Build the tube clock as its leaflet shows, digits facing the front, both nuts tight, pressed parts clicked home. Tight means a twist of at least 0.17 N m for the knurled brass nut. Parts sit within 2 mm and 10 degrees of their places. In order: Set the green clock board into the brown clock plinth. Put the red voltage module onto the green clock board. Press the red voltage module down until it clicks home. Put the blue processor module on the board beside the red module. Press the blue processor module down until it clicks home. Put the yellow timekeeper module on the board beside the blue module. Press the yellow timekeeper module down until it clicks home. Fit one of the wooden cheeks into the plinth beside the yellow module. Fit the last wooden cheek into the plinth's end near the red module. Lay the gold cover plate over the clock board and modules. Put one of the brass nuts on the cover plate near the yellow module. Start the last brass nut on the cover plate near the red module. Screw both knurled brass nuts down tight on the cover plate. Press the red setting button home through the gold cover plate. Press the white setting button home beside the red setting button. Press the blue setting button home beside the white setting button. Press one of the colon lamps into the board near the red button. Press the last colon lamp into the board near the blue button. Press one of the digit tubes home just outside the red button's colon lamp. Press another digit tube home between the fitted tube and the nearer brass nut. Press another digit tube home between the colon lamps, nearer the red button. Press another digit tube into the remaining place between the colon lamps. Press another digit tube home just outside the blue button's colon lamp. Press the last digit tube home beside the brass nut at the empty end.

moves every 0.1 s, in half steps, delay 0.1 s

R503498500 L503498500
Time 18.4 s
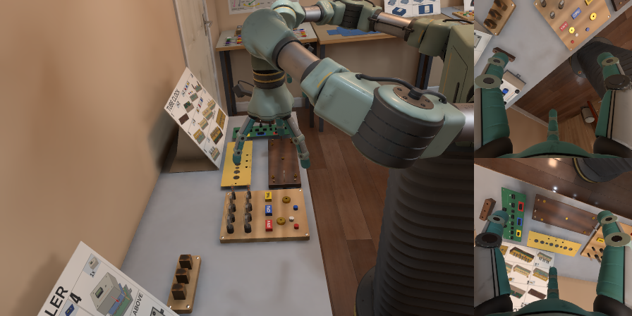C533 R532621532500600500473500404142t500418647i571541647m429541647e594572565 L513603406500600500527500596142t500582647i571459647m429459647e554563352

B504501505
B513503516
L500498500 B525505532
B535508545
B541510553
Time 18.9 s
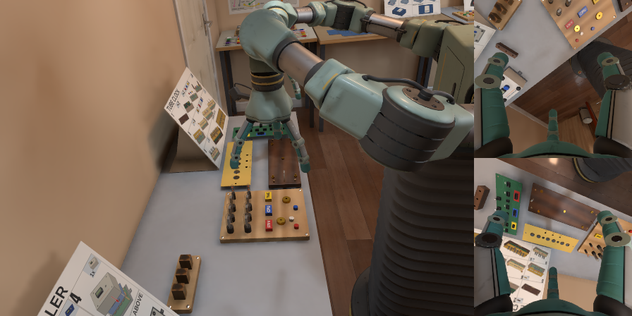C533 R518621523500600500481500402142t500418647i571541647m429541647e576572560 L509602397500600500519500598142t500582647i571459647m429459647e552563345

B542510554
B538509549
B529507538
B517504523
hold
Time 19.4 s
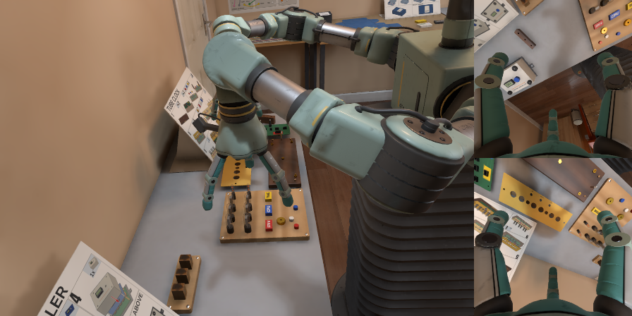C533 R488621501501600501496501400142t500418647i571541647m429541647e543572548 L499603374500600501504499600142t500582647i571459647m429459647e552563330

R511494508
hold
hold
hold
hold
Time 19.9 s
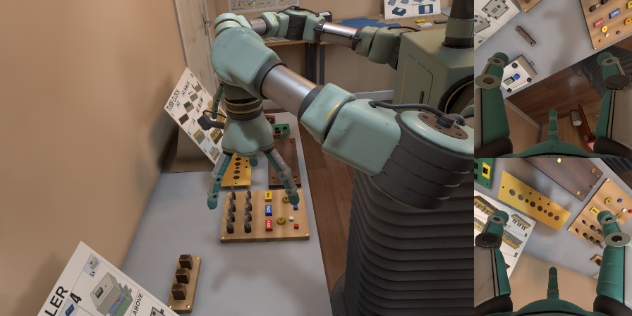C533 R490621502500600500496500400142t500418647i571541647m429541647e542572547 L501602375500600500504500600142t500582647i571459647m429459647e552563331

hold
hold
hold
hold
hold
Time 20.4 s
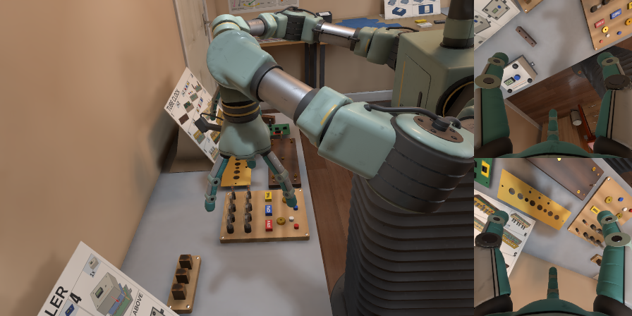C533 R490621502500600500496500400142t500418647i571541647m429541647e542572548 L501602375500600500504500600142t500582647i571459647m429459647e552563331

hold
R505508516500488500500
R510516530500474500500
R515526548500460500500
R517532555500454500500
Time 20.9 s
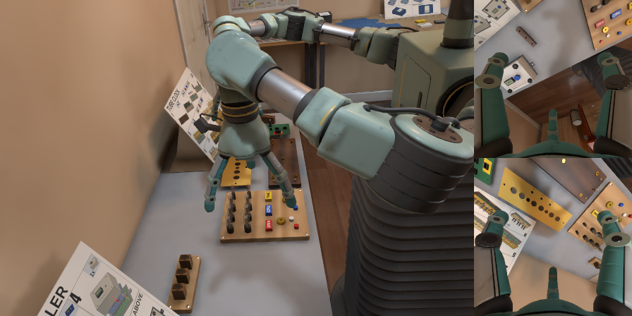C533 R490623505500600500507500400142t500418647i571541647m429541647e544573551 L500603375500600500504500600142t500582647i571459647m429459647e552563331

R516534559500450500500
R516536559500450500500
R518534557500448500500
R518534557500450500500
R518534557500450500500
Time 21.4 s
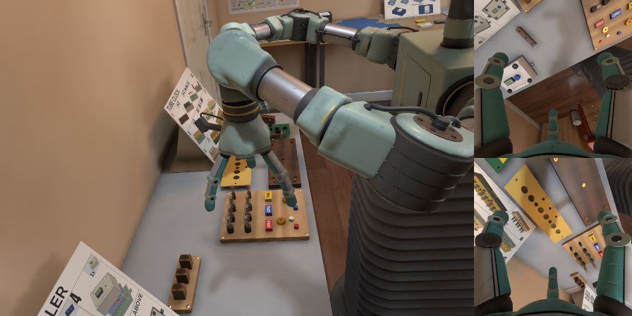C533 R494631517500600500542500409142t500418647i571541647m429541647e550576559 L500603375500600500504500600142t500582647i571459647m429459647e552563331

R518536557500450500500
R518536557500450500500
R516534556500450500500
R516534556500450500500
R516534556500450500500
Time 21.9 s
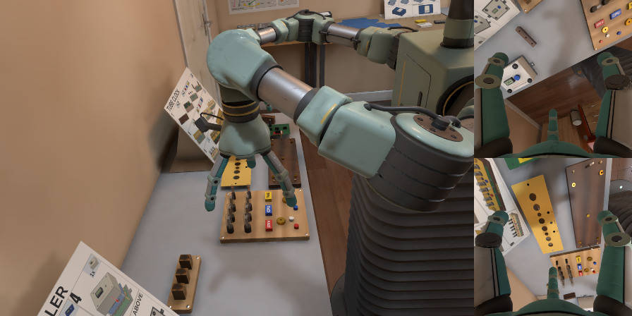C533 R497639529500600500572500430142t500418647i571541647m429541647e557579567 L500603375500600500504500600142t500582647i571459647m429459647e552563331

R518536557500450500500
R518534557500450500500
R518534557500448500500
R516534556500448500500
R515534558499450502500
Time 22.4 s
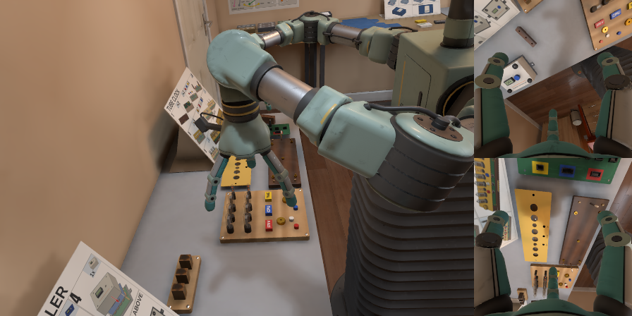C533 R500646541501600500592500461142t500418647i571541647m429541647e563582573 L500602375500600500504500600142t500582647i571459647m429459647e552563331

R516536556500450500500t500501500i499499500m501499500
R518536557500450500500i499500500m501500500
R516536556502450501500
R518536557500450500500i501500500m499500500
R516538556500450500500
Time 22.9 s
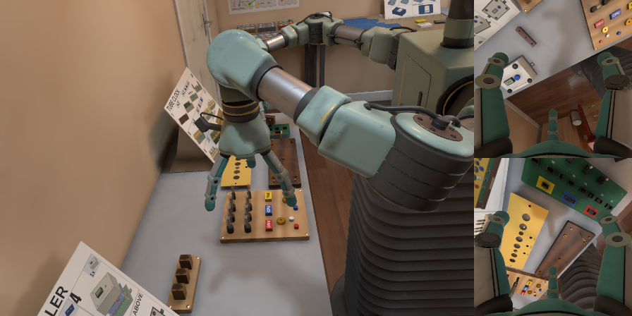C533 R503655553500600500600500496142t500419647i570541647m430541647e569585577 L500602375500600500504500600142t500582647i571459647m429459647e552563331

R516538556500450500500
R516540556500450503500
R518542557500450503500
R517542555500450500500
R514540545500458500500
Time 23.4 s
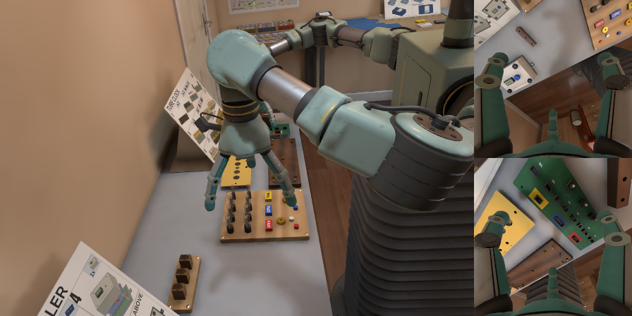C533 R506663565500600500595500532142t500419647i571540647m429540647e574589580 L500602375500600500504500600142t500582647i571459647m429459647e552563331

R511538535500466500500
R508526520
R506512509500490500500
hold
hold
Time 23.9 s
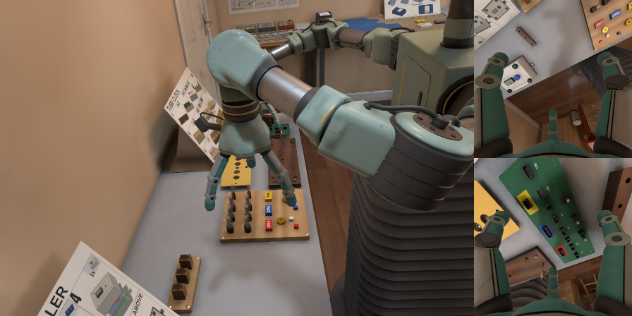C533 R508669569500600500589500546142t500419647i571540647m429540647e575591581 L500602375500600500504500600142t500582647i571459647m429459647e552563331

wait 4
R504494498
hold
hold
hold
R500510497
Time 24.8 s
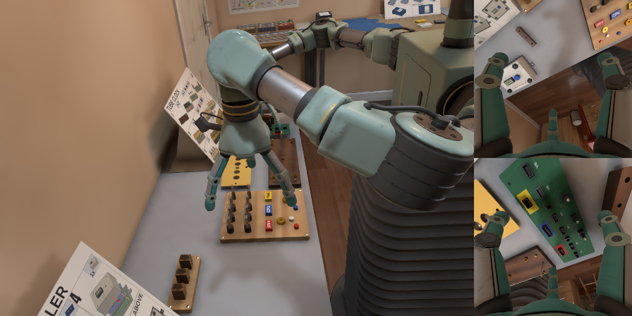C533 R508669569500600500589500546142t500419647i571540647m429540647e575591581 L500602375500600500504500600142t500582647i571459647m429459647e552563331

R498526496
R498546496
R500556497
R501552498502500501500
R501540498
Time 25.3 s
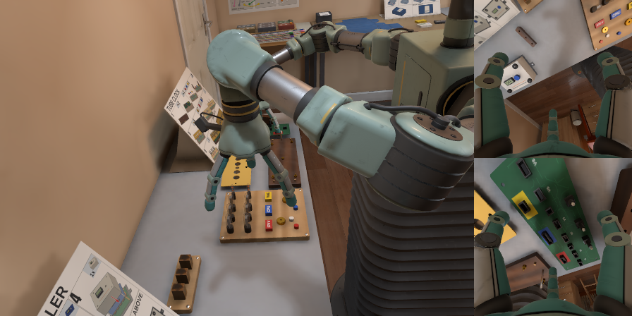C533 R507678569500600500589500546142t500419647i571540647m429540647e573595580 L500603375500600500504500600142t500582647i571459647m429459647e552563331

R503520500
hold
hold
R503498500t500504500i496498500m504498500
Rt500512500i490495500m510495500
Ri490495500m510495500
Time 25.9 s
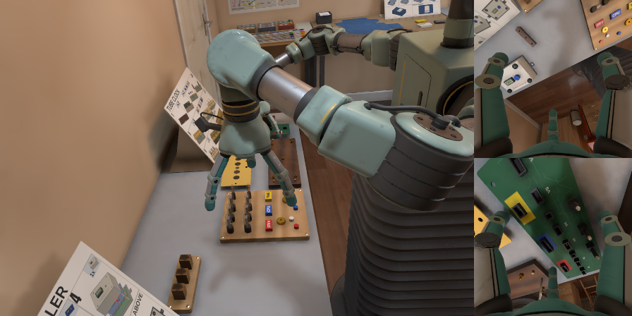C533 R507680569500600500589500546140t500422647i568539647m432539647e573596579 L500602375500600500504500600142t500582647i571459647m429459647e552563331

Rt500509499i491495499m509495499
Rt500506500i495497500m508495500
Rt500496501i497498501m502500501
Rt500499502i493496502m505498502
hold
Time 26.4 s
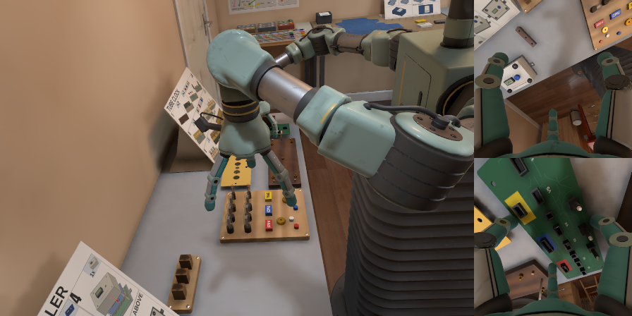C533 R507681569500600500589500546123t500430647i561535646m441533647e573596579 L500602375500600500504500600142t500582647i571459647m429459647e552563331

Rt500505500i490494501m508496500
Rt500505500m508497500
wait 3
R501488498i490495502
R502476497
R504460495500502500500
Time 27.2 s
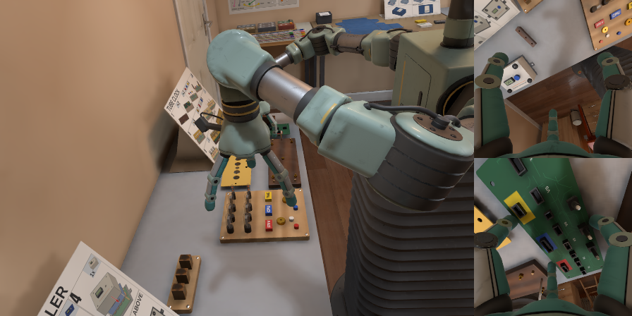C533 R507680569500600500589500546118t500432648i560534646m444529647e573596579 L500602375500600500504500600142t500582647i571459647m429459647e552563331

R506446492500506500500t500505500i490494500m507498500
R506430478500518500500t500505500i491495500
R511422461500532500500t500505500i491495500m506498500
R515430449500542500500t500506500i495497500m504498500
R517446446500546500500t500500499i505503499m495503499
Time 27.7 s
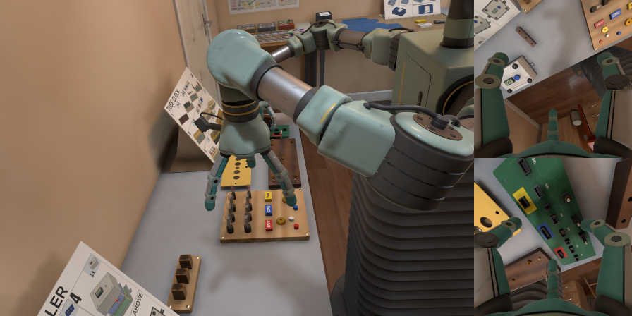C533 R508668565500600500594500535099t500438648i548528647m452527647e575590581 L500602375500600500504500600142t500582647i571459647m429459647e552563331

R513468458500534500500
hold
hold
Rm499501500
hold
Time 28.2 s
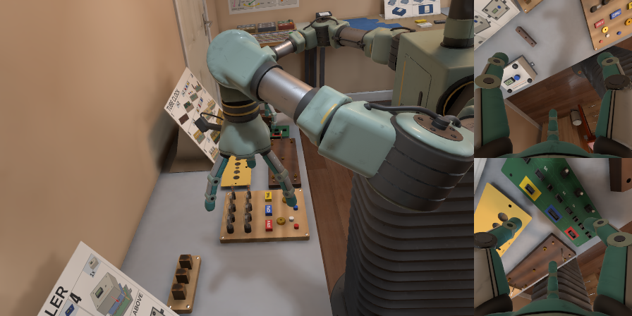C533 R510663559500600500598500518107t500438647i553531646m447530646e575589581 L500603375500600500504500600142t500582647i571459647m429459647e552563331

Rt500497500i503502500m497502500
R500498503500496500500
R499500509500492500500t500497500i503502500m497502500
R496502512500488500500t500497500i503502500m496502500
R497502515500488500500t500497500m497502500
R497502515500488500500t500495500i504503500m496503500
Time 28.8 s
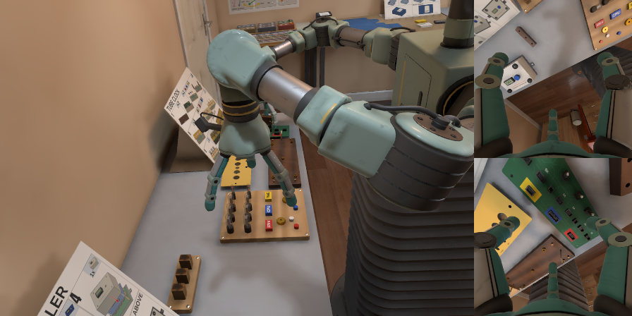C533 R509663560500600500598500522117t500433647i557533646m442533647e575589581 L500602375500600500504500600142t500582647i571459647m429459647e552563331

R497500515500488500500t500497500i503502500m497502500
R497502515500488500500t500495500i505503500m495503500
R495502514500488500500t500497500i503501500m497501500
R495504514500488500500t500494500i505503500m495503500
R495504514500488500500t500497500i503501500m498501500
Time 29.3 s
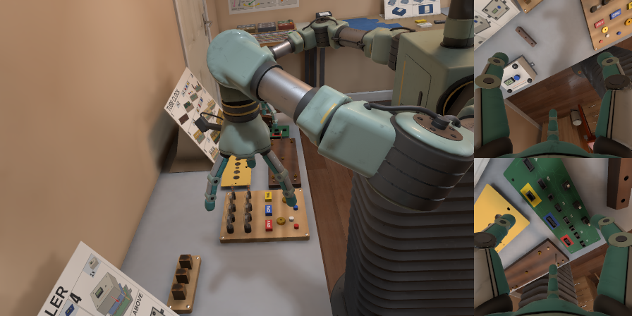C533 R508664563500600500595500531130t500427647i563536647m437536647e575590581 L500602375500600500504500600142t500582647i571459647m429459647e552563331

R497506515500488500500t500495500i505503500m495503500
R498510513500488500500t500497500i503501500m497502500
R497518510500490500500t500496500i504502500m496502500
R497522508500492500500
R499516504
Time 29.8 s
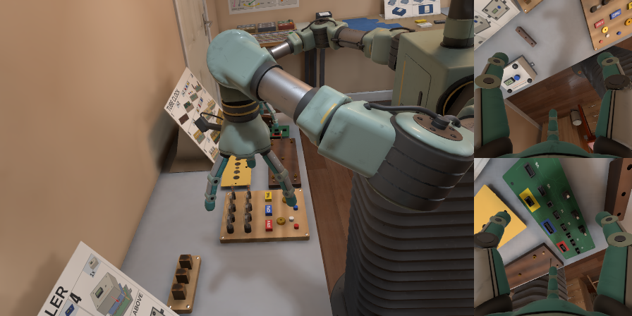C533 R507667566501600500592500538142t500420647i570540646m430540646e574591580 L500602375500600500504500600142t500582647i571459647m429459647e552563331

hold
hold
hold
R501510498
R500526497
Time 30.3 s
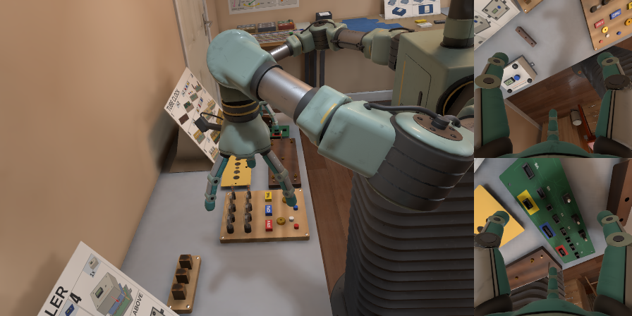C533 R507669567500600500592500540142t500419647i571540646m430540646e574592580 L500602375500600500504500600142t500582647i571459647m429459647e552563331

R500546497
R500556497
R503552500
R503538500
R503520500
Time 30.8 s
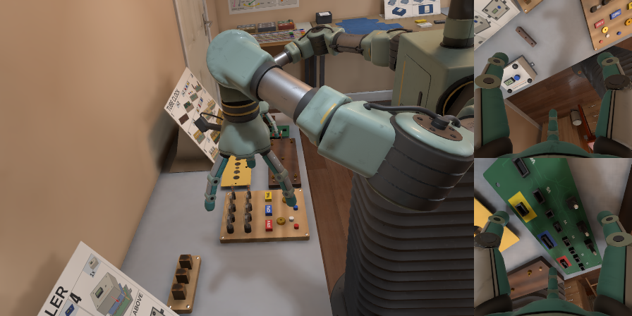C533 R506680567501600500592499539142t500419647i571540646m430540646e572597579 L500603375500600500504500600142t500582647i571459647m429459647e552563331

hold
hold
Rt500504500i496498500m504498500
Rt500512500i489494500m511494500
Rt500512500i489494500m510494500
Rt500509500i490494500m510495500
